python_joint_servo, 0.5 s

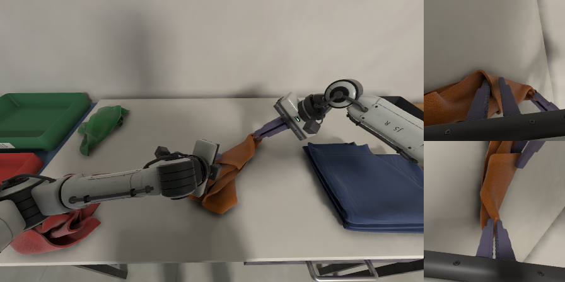R joints 61 48 -58 91 -93 65 68, 576 -163 878, 30 53 -79, 46 65 61, 5. L joints 54 25 -78 120 18 -80 153, 487 -17 849, 67 -30 -68, 62 -28 73, 21. Torso joints 315. Base. Head 0 46. Camera 151 0 1285, 70 0 -72, 0 -100 0
right.servo_j([1.060, 0.838, -1.011, 1.595, -1.629, 1.137, 1.195])
right.gripper.move(0.005)
left.servo_j([0.951, 0.442, -1.361, 2.095, 0.312, -1.389, 2.677])
left.gripper.move(0.021)
torso.move(0.315)
base.move(0.000, 0.000, 0.000)
head.move(0.000, 0.801)

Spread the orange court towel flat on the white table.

right.servo_j([1.059, 0.839, -1.010, 1.596, -1.629, 1.135, 1.194])
right.gripper.move(0.006)
left.servo_j([0.952, 0.441, -1.358, 2.094, 0.317, -1.391, 2.675])
left.gripper.move(0.015)
